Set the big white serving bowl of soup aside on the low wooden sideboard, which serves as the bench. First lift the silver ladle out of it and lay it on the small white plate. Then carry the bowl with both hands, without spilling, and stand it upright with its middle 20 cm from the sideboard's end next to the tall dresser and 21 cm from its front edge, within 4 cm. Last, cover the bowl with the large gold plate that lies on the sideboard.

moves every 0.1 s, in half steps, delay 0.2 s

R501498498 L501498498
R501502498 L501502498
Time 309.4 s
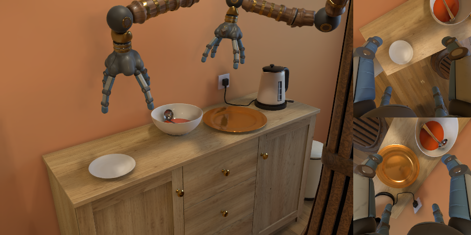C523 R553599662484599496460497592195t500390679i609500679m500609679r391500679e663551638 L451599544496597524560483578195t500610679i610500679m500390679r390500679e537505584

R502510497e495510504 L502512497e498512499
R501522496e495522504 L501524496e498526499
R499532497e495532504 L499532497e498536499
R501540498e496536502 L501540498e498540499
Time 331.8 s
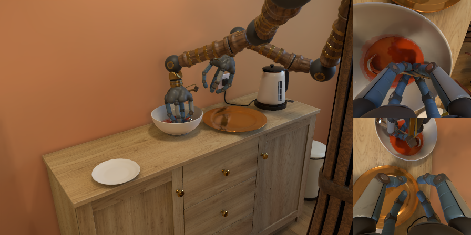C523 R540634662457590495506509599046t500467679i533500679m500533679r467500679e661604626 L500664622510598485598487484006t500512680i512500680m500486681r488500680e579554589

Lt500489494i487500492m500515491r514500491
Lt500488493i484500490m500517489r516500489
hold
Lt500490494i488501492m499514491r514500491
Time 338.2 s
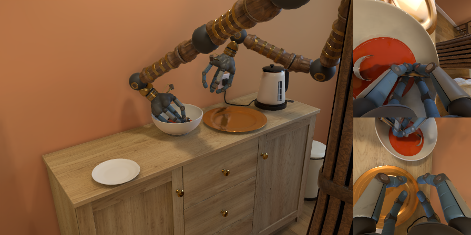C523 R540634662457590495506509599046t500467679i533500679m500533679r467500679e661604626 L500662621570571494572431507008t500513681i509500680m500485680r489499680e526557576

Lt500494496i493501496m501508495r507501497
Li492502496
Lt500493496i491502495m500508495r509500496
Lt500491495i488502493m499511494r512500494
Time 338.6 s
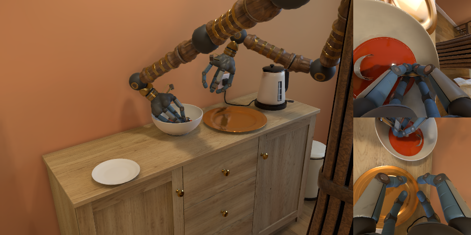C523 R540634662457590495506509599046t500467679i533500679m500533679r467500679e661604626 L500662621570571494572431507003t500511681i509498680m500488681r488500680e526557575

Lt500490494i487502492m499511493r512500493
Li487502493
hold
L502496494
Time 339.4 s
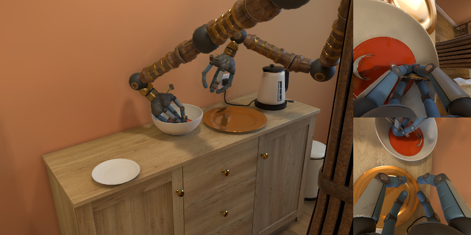C523 R540634662457590495506509599046t500467679i533500679m500533679r467500679e661604626 L500662620570571494572431507001t500510679i507497679m502490678r490499679e527556576

Lt500495497i495504497m497503498
Li495504496m498504497
Lt500495497
hold
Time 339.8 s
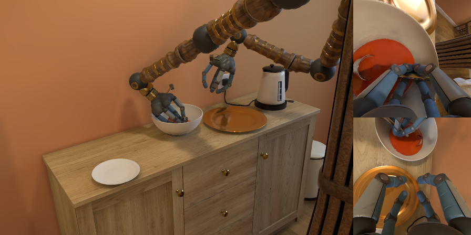C523 R540634662457590495506509599046t500467679i533500679m500533679r467500679e661604626 L500662620570571494572431507005t500512680i509499680m500487679r489499679e527556576

Li495503497
Lt500495497
hold
Lt500496497i496503497m499504497r504500497
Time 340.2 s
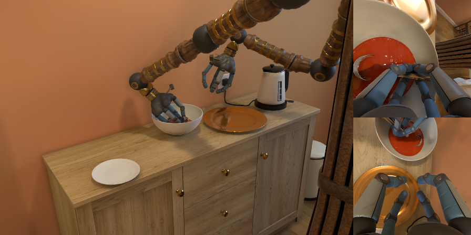C523 R540634662457590495506509599046t500467679i533500679m500533679r467500679e661604626 L500662620570571494572431507006t500512680i509499679m499487679r489500679e527556576

L502496497499502504500t500504499i505502499m499497499r497500499
L502496497497508508500t500518502i518502501m499486500r486500500
L502496497493514510500t500512498i526502503m499482500r481500500
L502496497490518515500t500514499i519501501m500484501
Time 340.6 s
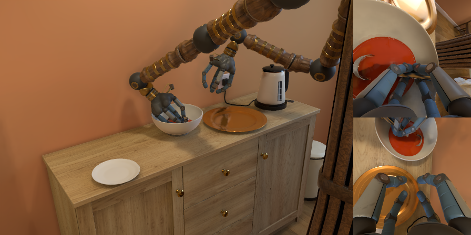C523 R540634662457590495506509599046t500467679i533500679m500533679r467500679e661604626 L500662620569572493573432507008t500513679i510500678m499486678r488500679e528556577

L502496497488522518500i510500500m501491501
L502496497486526520500i502499499m501497501
L502496497487526523500t500501500i500499499m501500500
L505496496487526523500e523498513
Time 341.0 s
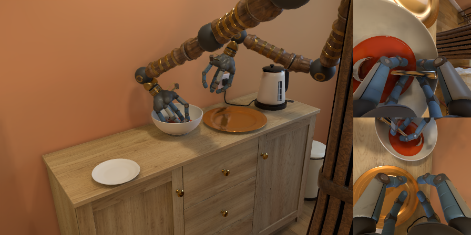C523 R540634662457590495506509599046t500467679i533500679m500533679r467500679e661604626 L500662620559578479580440501042t500530678i531502679m498469679r471500679e532556579

L503498495486526520500t500499500i499500500m501501500
L503496495488524518500
L505494493490520515500r501500500
L503492492494514513500t500499500i499499500m500501500
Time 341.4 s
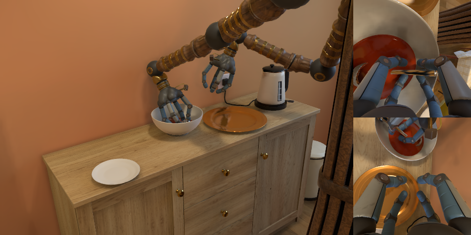C523 R540634662457590495506509599046t500467679i533500679m500533679r467500679e661604626 L500662619540583461588453490043t500531678i531501679m499468679r470500679e539555582

L503490492496508509500
L505488493498504503500
L503486492
L501488491
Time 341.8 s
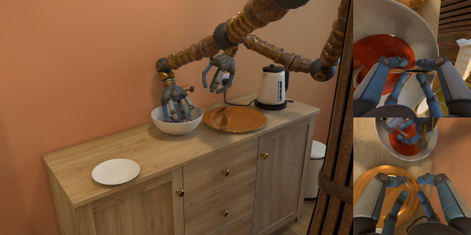C523 R540634662457590495506509599046t500467679i533500679m500533679r467500679e661604626 L500660619527584452590461482041t500530678i530500679m500469679r470500679e547556584

L500490493
L502492494
hold
hold
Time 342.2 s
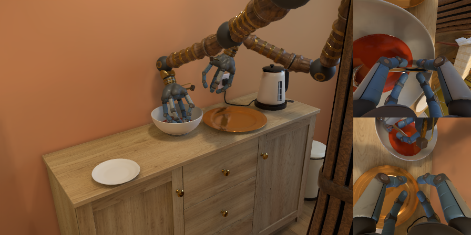C523 R540634662457590495506509599046t500467679i533500679m500533679r467500679e661604626 L500658618526583452590461482040t500530678i530500679m500470679r470500679e550555585

hold
Li499500500m500502500r501500500
L501498496498500499500t500499500i497500499m500503499r502500499
L499498497t500496498i493500497m500507497r506500497
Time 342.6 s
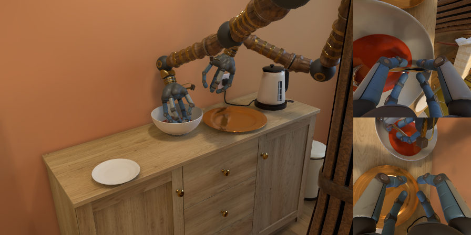C523 R540634662457590495506509599046t500467679i533500679m500533679r467500679e661604626 L500658618526583452590461482040t500530678i530500679m500470679r470500679e551555586

L498498496498500499500t500501500i499500500m500501500r501500500
L501496496498500499500t500498499i496500499m500504499r504500499
L501496496498500499500t500496498i494500497m500507497r506500497
Lt500494498i492500496m500508496r508500496
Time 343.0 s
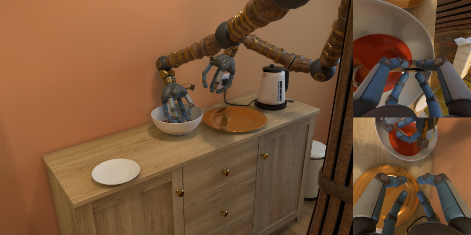C523 R540634662457590495506509599046t500467679i533500679m500533679r467500679e661604626 L500658618527583450590460482034t500527677i526500677m500474677r474500677e548555585

Lt500502502i503500502m500497502r497500502
Lt500504502i504500502m500496502r496500503
Lt500501500i499500500m500501500r500500501
Lt500500501i503500502m500497502r497500502
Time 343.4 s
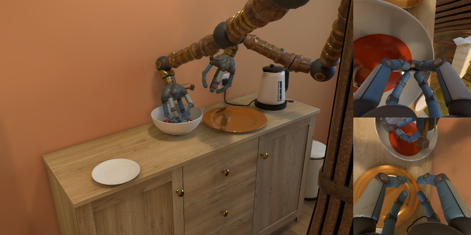C523 R540634662457590495506509599046t500467679i533500679m500533679r467500679e661604626 L500658618527582450590459483025t500524677i521500675m500479675r479500675e547555585

L502498497498502503500i503500502
L502498497495504507500m500495502
L504498498495508511500
L506496499494512513500
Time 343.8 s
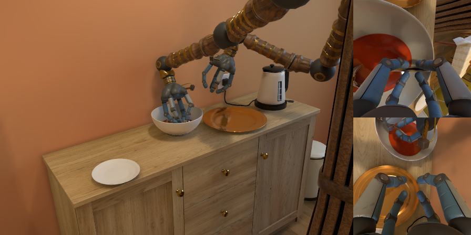C523 R540634662457590495506509599046t500467679i533500679m500533679r467500679e661604626 L500658618526582449590460482032t500527679i525500678m500475678r474500678e547556584

L507496497494510513500
L505498496495508511500
hold
L501498496499502502500
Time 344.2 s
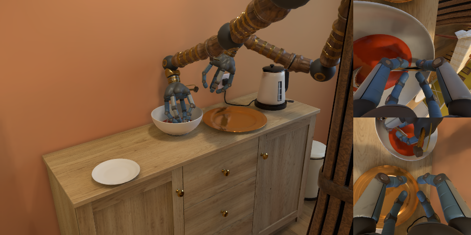C523 R540634662457590495506509599046t500467679i533500679m500533679r467500679e661604626 L500658618515581444592467478035t500527679i527500679m500473679r473500679e552557585

hold
Lt500497500i497500500m500503500r503500500
Lt500495500i495500500m500505500r506500500
Lt500495500i495500500m500505500
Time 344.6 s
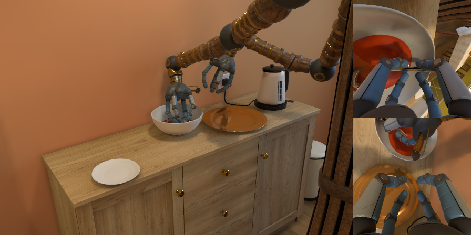C523 R540634662457590495506509599046t500467679i533500679m500533679r467500679e661604626 L500658618512581442592469476035t500527679i527500679m500473679r473500679e553557585

Lt500494500i494500500m500506500r506500500
Lt500499500i495500500m500506500r501500500
Lt500497498i496500498m500504498r506501497
Lt500496497i494500496m500506496r509501495
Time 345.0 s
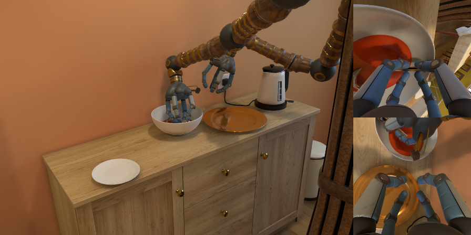C523 R540634662457590495506509599046t500467679i533500679m500533679r467500679e661604626 L500658618512581442592469476025t500522679i522500679m500477679r478499680e553557585

Lt500495497m501504496r507501496
Lt500495498i495500498m500505498r508501497
Lt500495498i494500497m500506497r507501497
Li493500497m500507497r507501497
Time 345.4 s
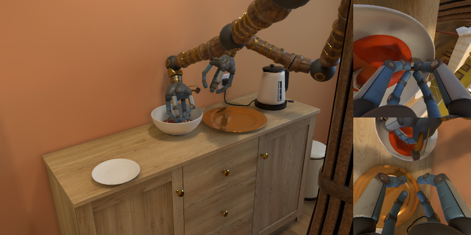C523 R540634662457590495506509599046t500467679i533500679m500533679r467500679e661604626 L500658618512581442592469476017t500519677i517500677m500482677r483499677e553557585

Lt500496498i492500496m501508496r508502496
Lr508502496
Li493499496
hold
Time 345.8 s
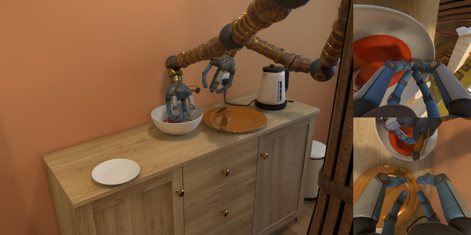C523 R540634662457590495506509599046t500467679i533500679m500533679r467500679e661604626 L500658618512580442592469476013t500516676i515501677m499483677r485498677e553557585

hold
L500498493
hold
hold
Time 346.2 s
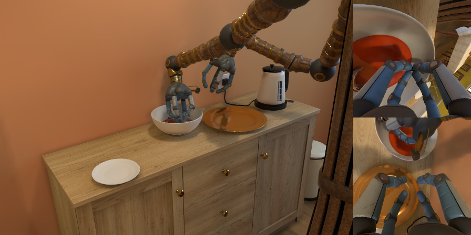C523 R540634662457590495506509599046t500467679i533500679m500533679r467500679e661604626 L500658618512580442592469476012t500516676i515501677m499484677r485498677e553557585

hold
L501496496t500496498i492499495m501508495r509502495
L501494496t500495498
L501488496
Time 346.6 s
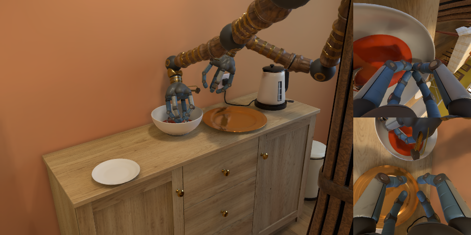C523 R540634662457590495506509599046t500467679i533500679m500533679r467500679e661604626 L500658618512580442592469476012t500516676i515501677m499484677r485498677e553558585

L499482497502500501500
L501476498506500502500
L501472498512502501500e540484515
L501468496516502501500e554478517
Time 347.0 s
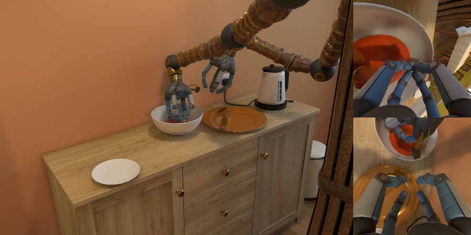C523 R540634662457590495506509599046t500467679i533500679m500533679r467500679e661604626 L500656618512581442592469476011t500515676i516502677m499484676r485497676e555557586

L501464496521502502500
L501464496527504504500
L499462494529504503500
L500462493530504501500
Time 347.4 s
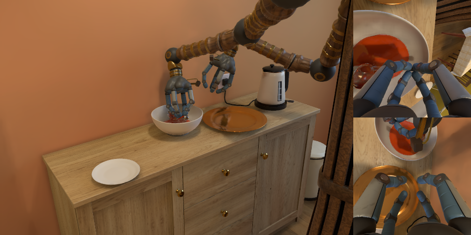C523 R540634662457590495506509599046t500467679i533500679m500533679r467500679e661604626 L500650618511587452592473472011t500515676i516502677m499484676r485497676e569553589

L500464493530504501500
L500468493527504504500
L500472493522502503500e530476506
L501480496516502501500e515480506
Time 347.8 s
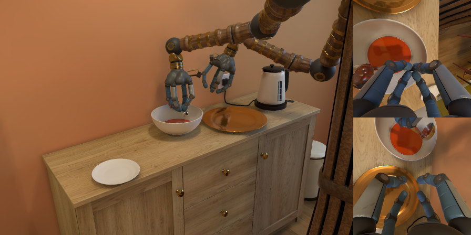C523 R540634662457590495506509599046t500467679i533500679m500533679r467500679e661604626 L500642618508596474591482464011t500515676i516502677m499484676r485497676e585548591

L501486496511502502500
L499492497506500502500
hold
L499498497
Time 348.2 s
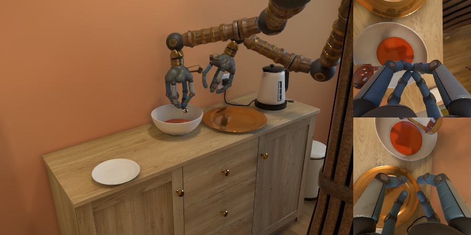C523 R540634662457590495506509599046t500467679i533500679m500533679r467500679e661604626 L500638618506599487591489460011t500515676i516502677m499484676r485497676e591544592

hold
hold
hold
L501498498
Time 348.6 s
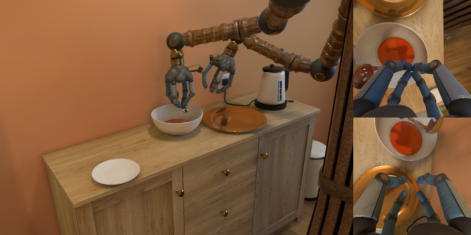C523 R540634662457590495506509599046t500467679i533500679m500533679r467500679e661604626 L500638618506599488591490460011t500515676i516502677m499484676r485497676e591544592

hold
hold
L499498497503500499500
hold
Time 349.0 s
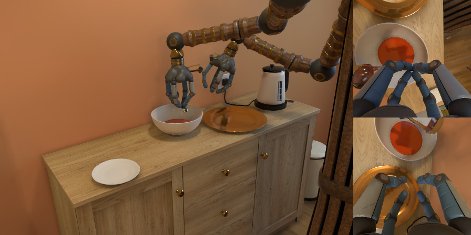C523 R540634662457590495506509599046t500467679i533500679m500533679r467500679e661604626 L500638618506599488591490460011t500515676i516502677m499484676r485497676e591544592

hold
L494498491500502500500
L488500482500506500500
L479502471500512500500
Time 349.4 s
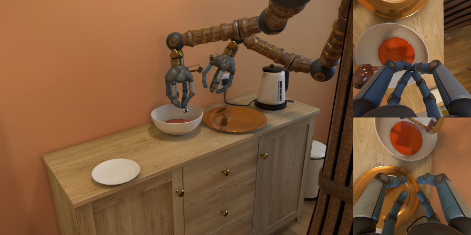C523 R540634662457590495506509599046t500467679i533500679m500533679r467500679e661604626 L500638618506599489591490460011t500515676i516502677m499484676r485497676e591544592

L469502460500516500500
L460502446500520500500e475514497
L451504433500524500500e469518496
L448506428500526500500e466524493
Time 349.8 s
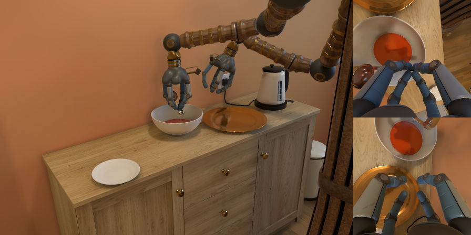C523 R540634662457590495506509599046t500467679i533500679m500533679r467500679e661604626 L495639613506599487587489453011t500515676i516502677m499484676r485497676e589546591

L446506427500526500500e464526492
L443506427500528500500e461526493
L445506428499528502500e462526491
L446506427499526502500e461526490
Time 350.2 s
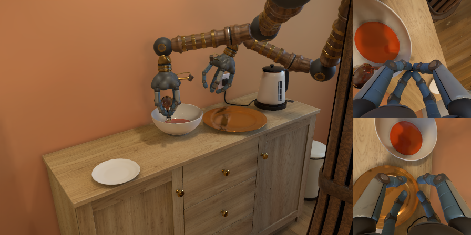C523 R540634662457590495506509599046t500467679i533500679m500533679r467500679e661604626 L484640598503599486577489437011t500515676i516502677m499484676r485497676e583551590

L446506427502526501500e457526488
L446506427500528500500e454528486
L444506426499528502500e454528483
L446506427499528502500e454528483
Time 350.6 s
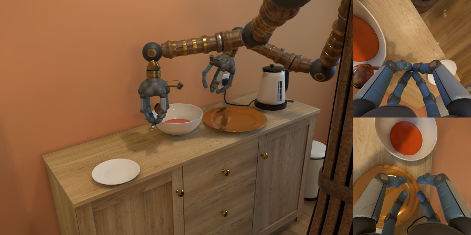C523 R540634662457590495506509599046t500467679i533500679m500533679r467500679e661604626 L471642582500599486561489422011t500515676i516502677m499484676r485497676e574557588

L446506427500528500500e449526482
L446506427500526500500e449526479
L446506427501526503500e448526477
L446506427501528503500e446524475
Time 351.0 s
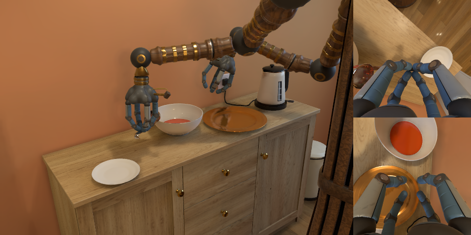C523 R540634662457590495506509599046t500467679i533500679m500533679r467500679e661604626 L458644566497599485542488410011t500515676i516502677m499484676r485497676e564563584

L446506427500528500500e443524473
R495500494 L447506429500526500500e443524470
R486504488 L450510432499524502500e448522469
R478508480 L456518441501522503500e453520470
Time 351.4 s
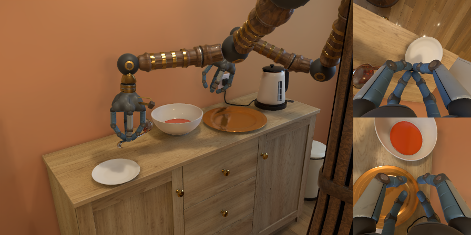C523 R540634662457590495506509599046t500467679i533500679m500533679r467500679e661604626 L446645550493599486522487403011t500515676i516502677m499484676r485497676e553568579

R468512473 L463526448502518501500
R459518467 L471534461500512500500
R456522465 L479540471499506502500
R461524468 L487540479
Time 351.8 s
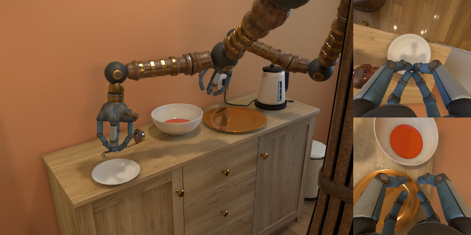C523 R534636658457590495506509599046t500467679i533500679m500533679r467500679e658604626 L435650537491599487506487401011t500515676i516502677m499484676r485497676e543573572

R469520474e481498504 L493538485502500501500e484510484
R481516482e487496505 L496528492e487504491
R489512488 L497516493e490504493
R496506492 L501508496
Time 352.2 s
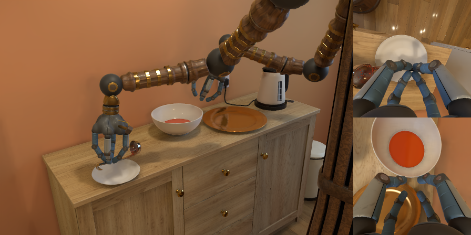C523 R525641651458590495506509599046t500467679i533500679m500533679r467500679e652604625 L431659532490599487503487401011t500515676i516502677m499484676r485497676e539577567

hold
R503498499
hold
hold
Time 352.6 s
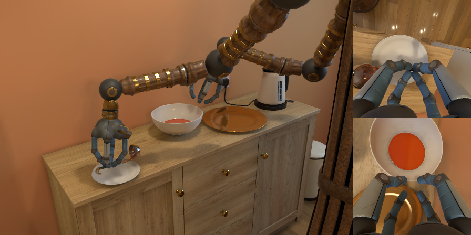C523 R523643650457590495506509599046t500467679i533500679m500533679r467500679e651604625 L431662531490599487503487401011t500515676i516502677m499484676r485497676e538578566

hold
L503496499
R503498499
hold
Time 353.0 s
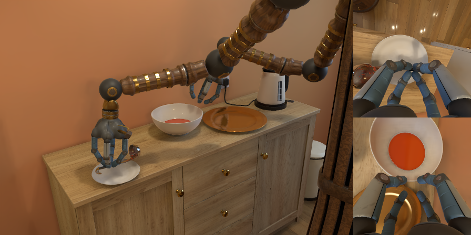C523 R524643650457590495506509599046t500467679i533500679m500533679r467500679e652604625 L431662531490599487503487401011t500515676i516502677m499484676r485497676e538578566

L503498499
hold
hold
L501500498
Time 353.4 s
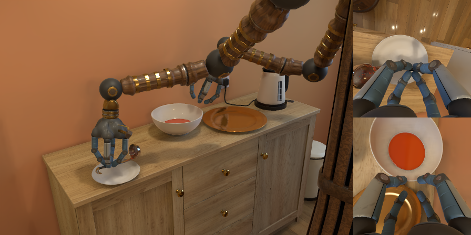C523 R524643650457590495506509599046t500467679i533500679m500533679r467500679e652604625 L431662531490599487503487401011t500515676i516502677m499484676r485497676e538578566

L501504498
L503508499
R503500499 L503512499
L503516499
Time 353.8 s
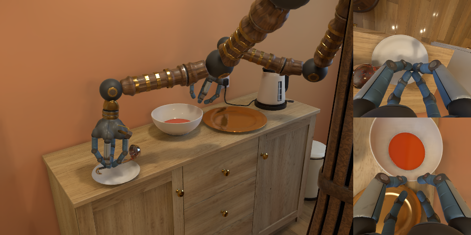C523 R524643650457590495506509599046t500467679i533500679m500533679r467500679e652604625 L431663531490599487503487401011t500515676i516502677m499484676r485497676e538578566

L503516499
R501498498 L502512501
L502508501
Lt500500499i496498497m501503497r504503497
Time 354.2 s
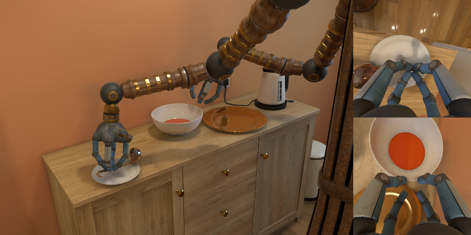C523 R524643650457590495506509599046t500467679i533500679m500533679r467500679e652604625 L431666532490599487503487401011t500515676i516502677m499484676r485497676e539580565

Lt500507502i505498501m501495501r495503501
Lt500511502i511498502m501489502r489503502
Lt500511503i512498503m501488503r487503503
Lm500492502
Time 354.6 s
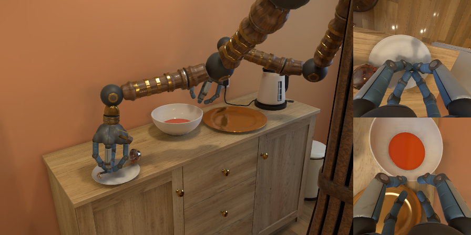C523 R524643650457590495506509599046t500467679i533500679m500533679r467500679e652604625 L431668532490599487503487401013t500516676i516502676m499484676r485497676e538580564

Li503500501m500497501r496501501
hold
hold
L503494499t500505500i505500500m500494500r495500500
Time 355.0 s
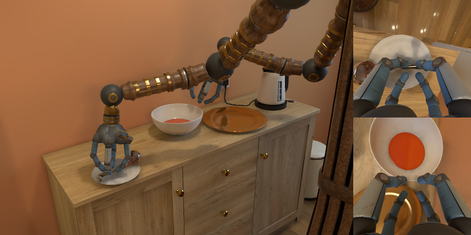C523 R524643650457590495506509599046t500467679i533500679m500533679r467500679e652604625 L431668532490599487503487401034t500527679i527500679m500473679r473500679e538580564

L503488499t500506500i506500500
L503476502r495500500
L503464502e498484513
L505450503e498478518
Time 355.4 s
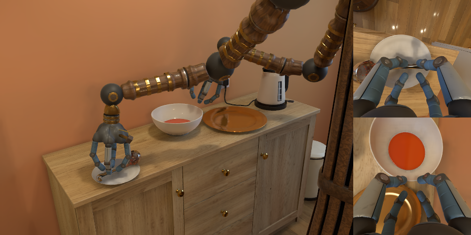C523 R524643650457590495506509599046t500467679i533500679m500533679r467500679e652604625 L431667532490599487503487401042t500531679i530500679m500470679r470500678e539580565

L507438505e498476521
L509434511501494498500e497472522
L512440518502488497500e496468524
L516452526503484495500e493466524
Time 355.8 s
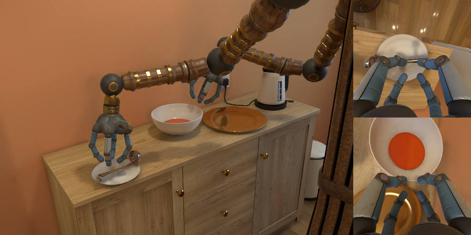C523 R524643650457590495506509599046t500467679i533500679m500533679r467500679e652604625 L432656533490599487503487401046t500533679i533500679m500467679r467500679e540576569

L520464531507478493500
L523478537508472491500
L527490542508470491500
L528494544508468491500
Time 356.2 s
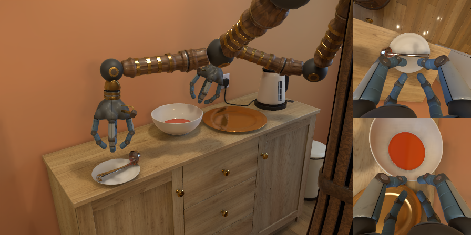C523 R524643650457590495506509599046t500467679i533500679m500533679r467500679e652604625 L436645539494599490515491402046t500533679i533500679m500467679r467500679e540569574

L528492544510468492500e495464521
L528492544510468492500e495462521
L527494545510468492500e496466517
L527494542511468491500
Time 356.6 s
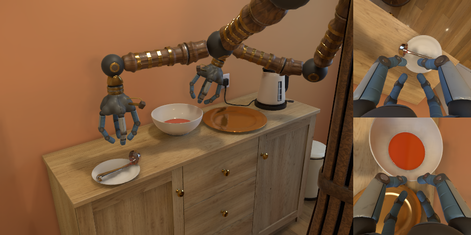C523 R524643650457590495506509599046t500467679i533500679m500533679r467500679e652604625 L442644549502600496538496408046t500533679i533500679m500467679r467500679e540562579

L527494542511468491500
L527494542510468492500
L528494544508468491500
L528492544510468492500e499466516
